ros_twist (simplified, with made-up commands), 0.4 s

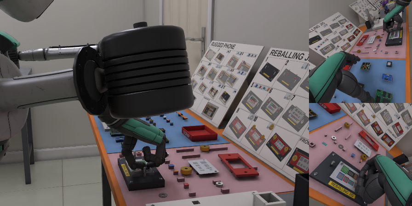R 447 -4 21, 3 0 -100, 100 2 3, 0, tips 18 37 106, 19 53 108, 7 44 68, -10 41 61, -22 40 55. L 478 321 89, 0 -30 -95, -63 75 -23, 96, tips 15 12 123, 21 -106 124, 4 -106 125, -13 -107 122, -28 -104 102. Base. Camera 276 -734 335, 24 95 -21, 97 -25 0

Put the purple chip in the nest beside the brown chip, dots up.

right_twist: {linear: {x: 0.002, y: -0.001, z: -0.006}, angular: {x: -0.01, y: 0.00, z: 0.22}}
right_gripper: {position: 0.000}
right_thumb: {thumb_x: 0.000, thumb_y: 0.000, thumb_z: 0.000}
right_index: {index_x: 0.000, index_y: 0.000, index_z: 0.000}
right_middle: {middle_x: 0.000, middle_y: 0.000, middle_z: 0.000}
right_ring: {ring_x: 0.000, ring_y: 0.000, ring_z: 0.000}
right_little: {little_x: 0.000, little_y: 0.000, little_z: 0.000}
left_twist: {linear: {x: 0.000, y: 0.000, z: 0.000}, angular: {x: 0.00, y: 0.00, z: 0.00}}
left_gripper: {position: 0.096}
left_thumb: {thumb_x: 0.000, thumb_y: 0.000, thumb_z: 0.000}
left_index: {index_x: 0.000, index_y: 0.000, index_z: 0.000}
left_middle: {middle_x: 0.000, middle_y: 0.000, middle_z: 0.000}
left_ring: {ring_x: 0.000, ring_y: 0.000, ring_z: 0.000}
left_little: {little_x: 0.000, little_y: 0.000, little_z: 0.000}
cmd_vel: {linear: {x: 0.000, y: 0.000}, angular: {z: 0.000}}
